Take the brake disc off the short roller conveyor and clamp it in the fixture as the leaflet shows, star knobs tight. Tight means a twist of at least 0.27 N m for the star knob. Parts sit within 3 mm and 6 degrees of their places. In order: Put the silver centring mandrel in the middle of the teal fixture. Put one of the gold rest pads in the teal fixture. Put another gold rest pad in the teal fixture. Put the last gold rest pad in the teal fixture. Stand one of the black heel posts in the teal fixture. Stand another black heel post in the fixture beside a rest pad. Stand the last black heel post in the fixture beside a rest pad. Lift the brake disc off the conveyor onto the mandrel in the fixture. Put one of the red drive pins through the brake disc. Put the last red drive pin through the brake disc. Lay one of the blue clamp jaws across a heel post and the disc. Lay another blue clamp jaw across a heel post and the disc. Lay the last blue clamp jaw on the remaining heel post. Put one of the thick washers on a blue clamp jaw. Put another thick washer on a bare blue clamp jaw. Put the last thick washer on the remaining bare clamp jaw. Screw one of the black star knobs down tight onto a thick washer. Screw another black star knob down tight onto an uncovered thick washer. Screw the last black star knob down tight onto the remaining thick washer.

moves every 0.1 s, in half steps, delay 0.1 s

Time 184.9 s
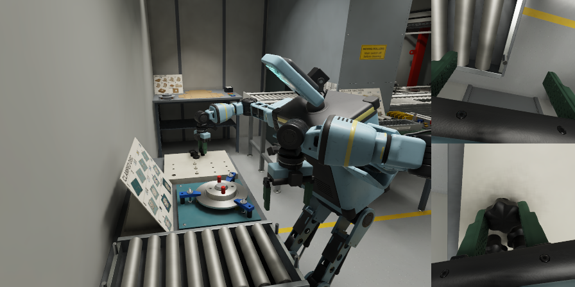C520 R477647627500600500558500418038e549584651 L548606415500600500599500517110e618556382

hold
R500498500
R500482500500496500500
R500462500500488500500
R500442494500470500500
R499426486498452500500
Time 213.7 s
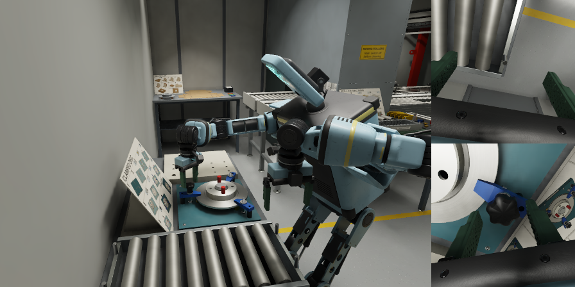C520 R469628498499600500436499423057e499591567 L548606415500600500599500517110e618556382

R498444544500470500500e496446542
R495472582500446500500e497470578
R494490600500436498500e504496594
R494494602500434500500e507502590
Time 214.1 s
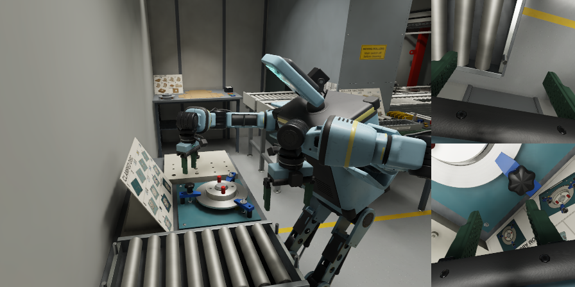C520 R468619513499600499466499406057e499584581 L548606415500600500599500517110e618556382

R494500600502434500500e513504588
R494502600502434500500e517504583
R492498600502434498500e523502581
R492500602502434498500e527502579
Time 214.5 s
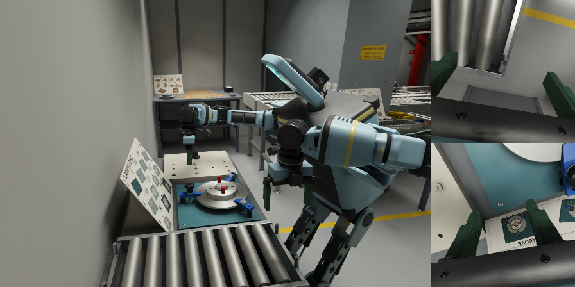C520 R467619532499600500510500400057e502585596 L548606415500600500599500517110e618556382

R494500600500436500500e531500577
R494502600500434500500
R494500598500434500500
R494500600502434500500
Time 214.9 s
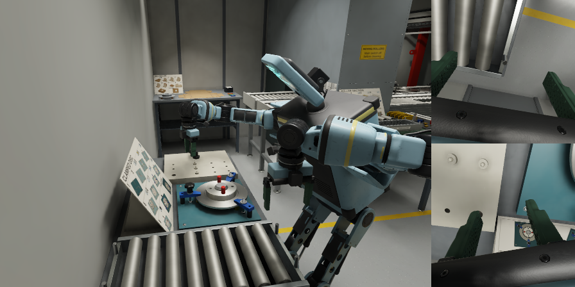C520 R466619558499600499562500421057e511585617 L548606415500600500599500517110e618556382

R492500600502434500500
R492500600502434500500
R492500600500434500500
R494500600500434500500
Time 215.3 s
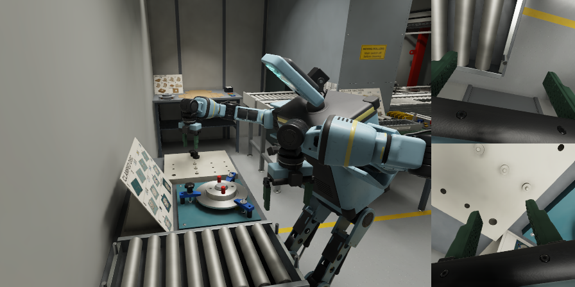C520 R464619577499600500590501456057e517585627 L548606415500600500599500517110e618556382

R494500598502434500500
R492500600502434500500
R492502600502434500500
R494504598500434500500
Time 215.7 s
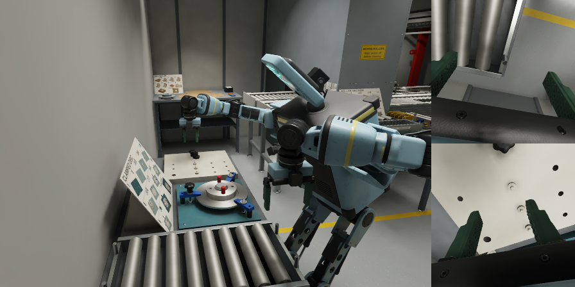C520 R463619602500600500599500511057e528585638 L548606415500600500599500517110e618556382

R494506598500434500500
R494512594500438500500
R495536570502452502500
R496560542502468502500
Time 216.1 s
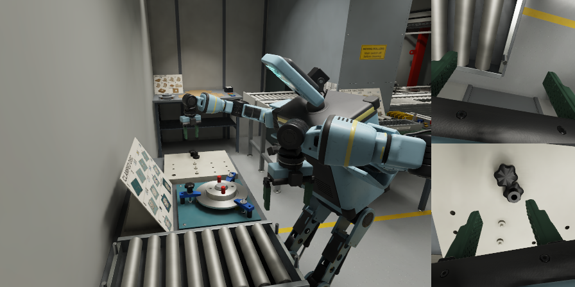C520 R462622621500600499587500549057e533585641 L548606415500600500599500517110e618556382

R497568518500484500500
R500562504500496500500
R500546498
R500532498
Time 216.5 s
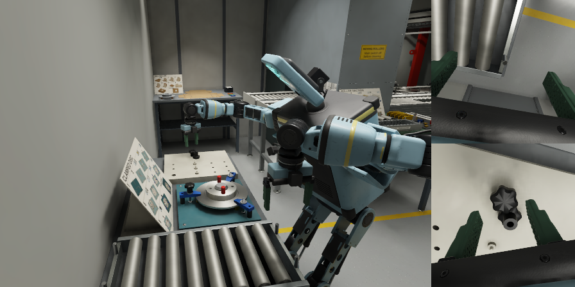C520 R461636624500600500581500558057e536586643 L548606415500600500599500517110e618556382

R500516500
hold
hold
hold
R502512500
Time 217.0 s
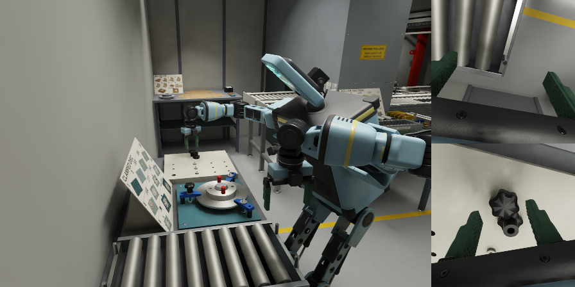C520 R461639624500600500581500558057e536587644 L548606415500600500599500517110e618555382

R502526500
R502530500
R500528500
R500522500
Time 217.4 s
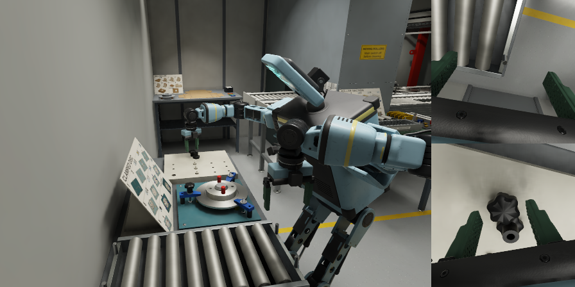C520 R461643624500600500581500558057e536588644 L548606415500600500599500517110e618556382

R500514500
R500508500
R500506500500500500468
hold
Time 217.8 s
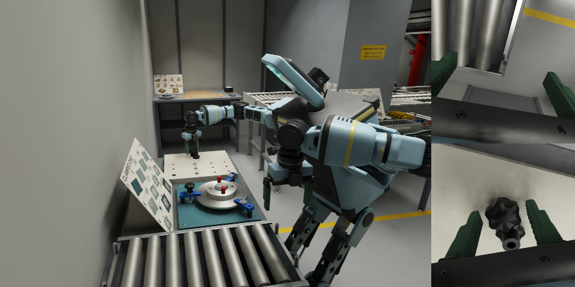C520 R461647624500600500581500558057e536588644 L548606415500600500599500517110e618556382

hold
hold
R500498500
R500482500
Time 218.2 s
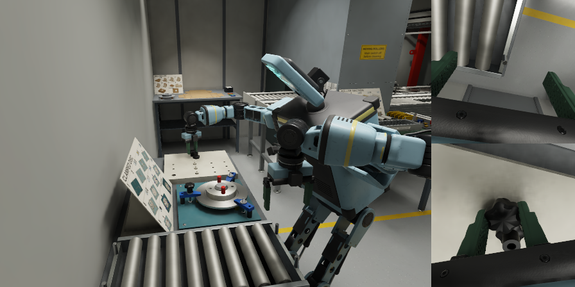C520 R461647624500600500581500558038e536588644 L548606415500600500599500517110e618556382

R500462500
R502440500
R502424498500496500500
R505416486502482498500
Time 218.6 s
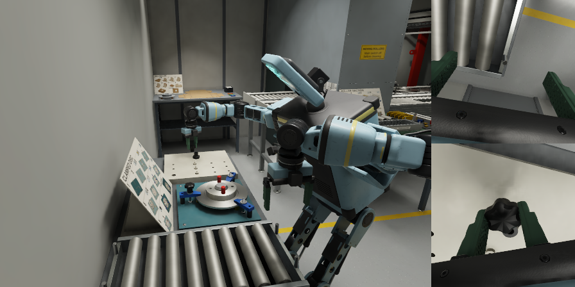C520 R462635624499600500581501559038e536587644 L548606415500600500599500517110e618555382

R513416467502466498500
R522432443500458500500
R531452423500456500500e494488498
R537472413500456500500
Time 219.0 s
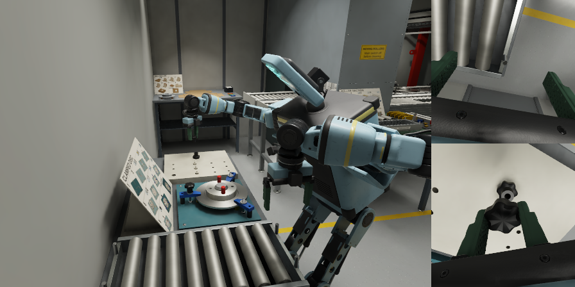C520 R465621615499600501563500578038e535585643 L548606415500600500599500517110e618555382

R541482408498454498500
R541494408498454498500
R540498404500454498500
R541500406500454498500
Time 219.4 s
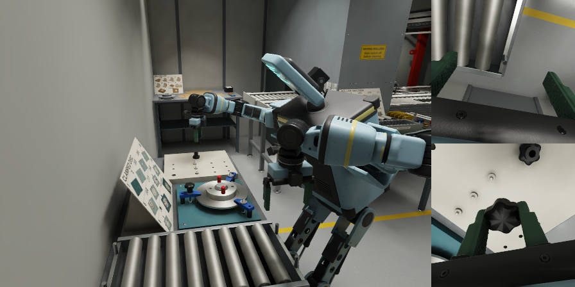C520 R474617595499600501532500595038e533584641 L548606415500600500599500517110e618555382

R538500404498454500500
R539500406498456500500e465498469
R541500406500454498500e461496463
R541498406500454500500
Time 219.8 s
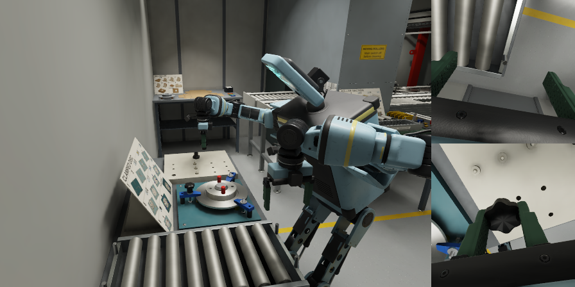C520 R483618574499600501498499600038e526585635 L548606415500600500599500517110e618555382

R541500406500456500500
R539502408500456498500
R539500408498456498500
R541500406498454500500e455500432
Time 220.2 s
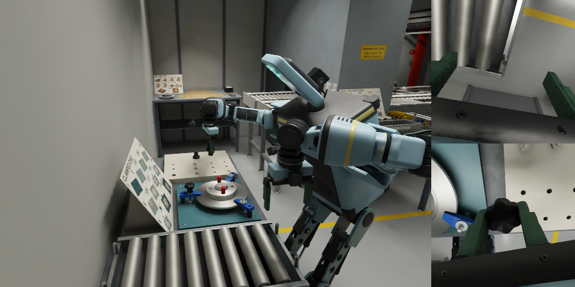C520 R491618553499600501463499593038e515586624 L548606415500600500599500517110e618555382

R541500406500454500500e459482431
R540498406500456500500e461478423
R539498408498456500500e465488417
R540502406498454498500e471480415
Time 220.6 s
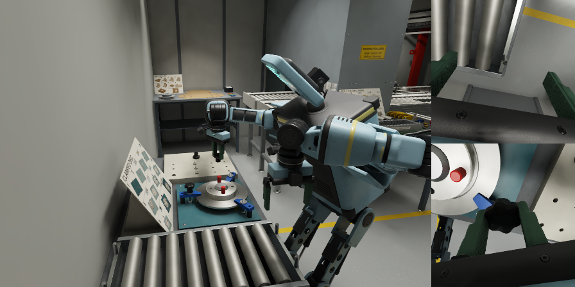C520 R501618529499600501430499572038e504583603 L548606415500600500599500517110e618556382

R541498406500454500500e475474413
R539498408500456500500e481482409
R541502408500456500500e485492409
R538498406498456500500e492492402
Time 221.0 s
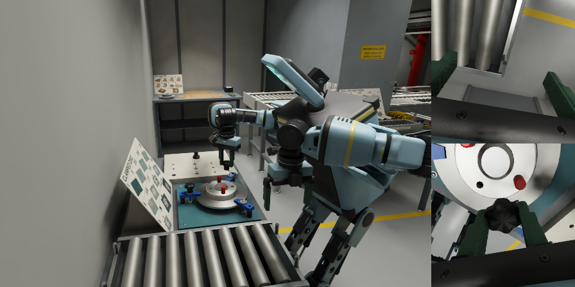C520 R509617511499600501412499547038e500579588 L548606415500600500599500517110e618556382

R541502406498454500500e498498400
R541500406498454500500e504498404
R539504412500456500500e510500404
R533506421500460500500e513500417
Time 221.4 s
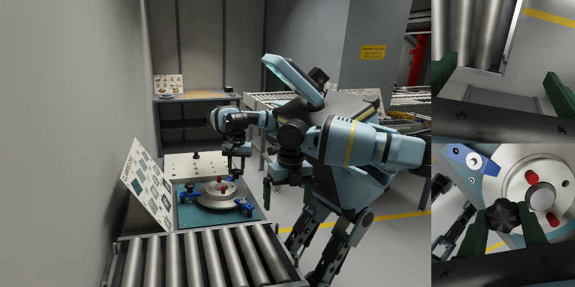C520 R518618490499600501401499513038e500578566 L548606415500600500599500517110e618555382

R529510433498468500500
R520514455498478500500
R511516476500486500500
R504514490
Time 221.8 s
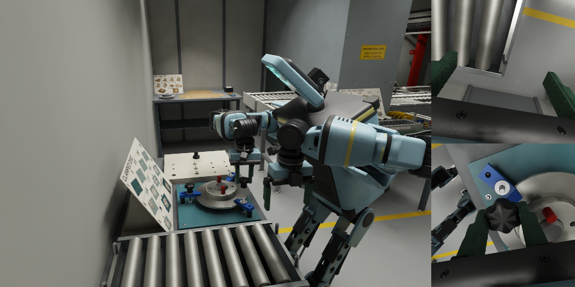C520 R524620477499600501400499491038e502579551 L548606415500600500599500517110e618556382

R500510498498498500500
R500506500
hold
hold
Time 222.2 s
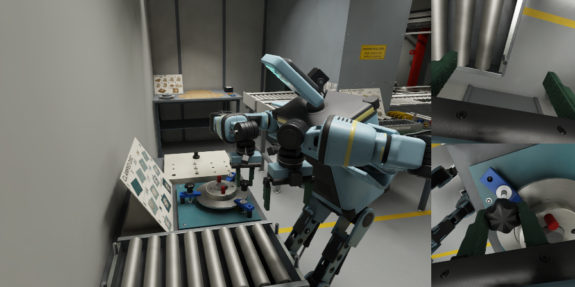C520 R524622477499600500401499489038e503580549 L548606415500600500599500517110e618556382

R498516502
R498532502
R498542500
R498542500
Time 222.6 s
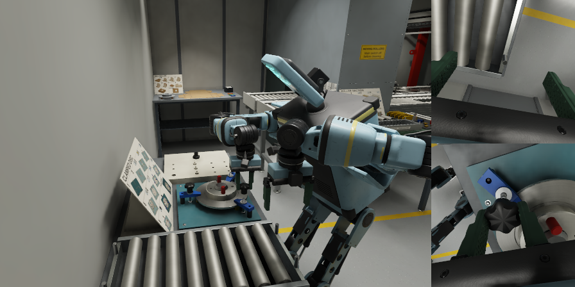C520 R523628477499600500401499489038e502584550 L548606415500600500599500517110e618556382

R500536500
R500526500
R502518500
R500510500
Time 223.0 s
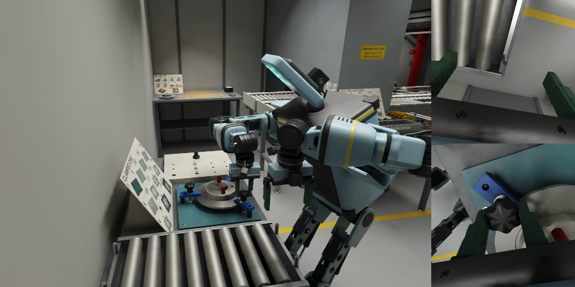C520 R523634477499600500401499489038e502587550 L548606415500600500599500517110e618556382

hold
hold
R500506500500546500500e502496496
R500506500500592500500
R500506500500606500500
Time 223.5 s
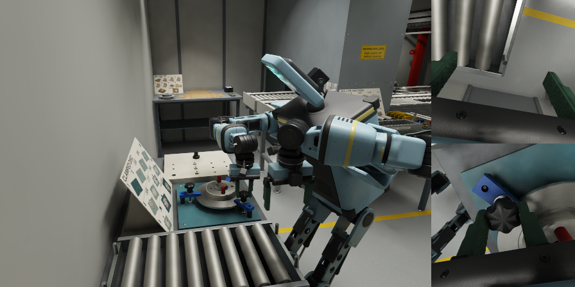C520 R523634477499600500400499504038e502587550 L548606415500600500599500517110e618556382

R500506500500608500500
R500506500500610500500e500500498
R500506500500610500500
R500506500500608500500
